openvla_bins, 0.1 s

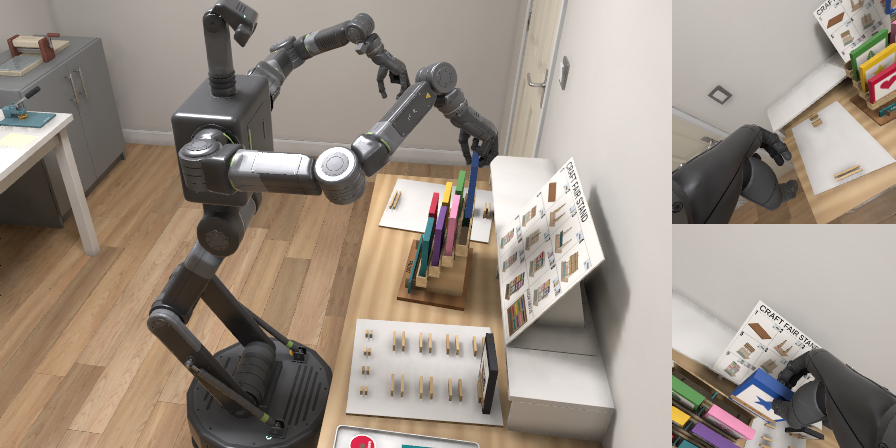R 326 -150 1451, 2 83 56, 98 11 -19, 11, tips 15 33 124, 24 59 125, 7 59 125, -10 43 56, -22 41 51. L 173 -399 1922, 1 82 57, -98 -10 15, 28, tips 15 -25 124, 23 -68 125, 6 -68 125, -10 -40 66, -21 -39 59. Base. Camera 1128, -1 -82 -57

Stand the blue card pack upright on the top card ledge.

133 116 144 130 129 128 0 128 128 128 128 128 128 128 128 128 128 128 128 128 128 128 128 128 128 128 128 128 75 128 128 128 128 128 128 128 128 128 128 128 128 128 128 128 128 128 128
